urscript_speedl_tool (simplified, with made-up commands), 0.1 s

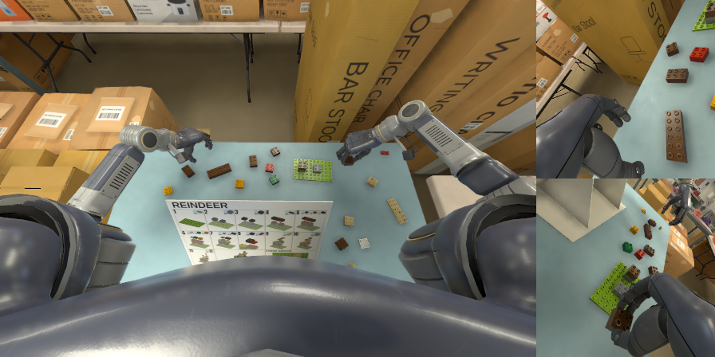R 301 630 356, 1 100 0, -100 1 -5, 26, tips 15 24 124, 24 64 126, 6 65 125, -10 42 57, -22 41 51. L -250 618 380, 0 100 0, -58 1 -82, 60, tips 15 -9 124, 24 -84 126, 6 -84 125, -10 -40 66, -22 -39 59. Base. Head 0 66. Camera 1509, 0 91 41, 100 0 0

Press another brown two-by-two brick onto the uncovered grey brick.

right: speedl(in_tool([-0.009, 0.214, 0.005, -0.01, 0.01, 0.23]), a=5)
right: rq_move(226)
right: set_thumb([0.000, 0.000, 0.000])
right: set_index([0.000, 0.000, 0.000])
right: set_middle([0.000, 0.000, 0.000])
right: set_ring([-0.009, 0.011, -0.009])
right: set_little([0.000, 0.000, 0.000])
left: speedl(in_tool([0.000, 0.000, 0.000, 0.00, 0.00, 0.00]), a=5)
left: rq_move(95)
left: set_thumb([0.000, 0.000, 0.000])
left: set_index([0.000, 0.000, 0.000])
left: set_middle([0.000, 0.000, 0.000])
left: set_ring([0.000, 0.000, 0.000])
left: set_little([0.000, 0.000, 0.000])
set_base([0.000, 0.000, 0.00])
set_head([0.00, 0.00])
